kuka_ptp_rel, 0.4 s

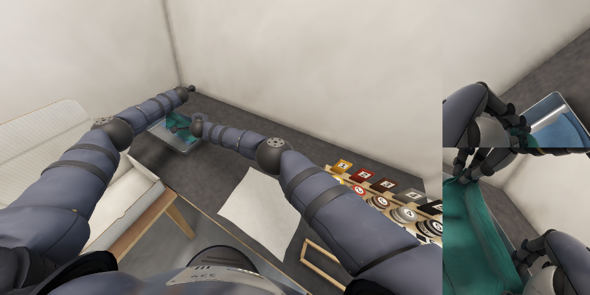R joints 72 -17 -100 38 -158 43 -101, 704 183 902, 36 9 -93, 91 21 37, 27, tips 15 26 125, 24 68 125, 6 68 126, -10 40 66, -22 39 59. L joints 76 20 -84 41 27 -78 92, 760 353 946, 13 24 -96, -47 -84 -27, 0, tips 14 -39 124, 25 -48 125, 6 -50 125, -10 -43 56, -22 -42 51. Torso joints 729. Base. Head 5 50. Camera 127 8 1436, 64 5 -77, 9 -100 0

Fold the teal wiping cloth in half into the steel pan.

R: PTP_REL {A1 3.54, A2 9.90, A3 -0.28, A4 13.63, A5 3.84, A6 -4.48, A7 -6.19}
R: GRIP(31.0)
R: SET_thumb({thumb_x 0.3, thumb_y -1.9, thumb_z -0.2})
R: SET_index({index_x -0.5, index_y 1.8, index_z 0.2})
R: SET_middle({middle_x 0.0, middle_y 2.1, middle_z -0.5})
L: PTP_REL {A1 0.94, A2 1.60, A3 1.14, A4 1.05, A5 1.39, A6 0.92, A7 -3.15}
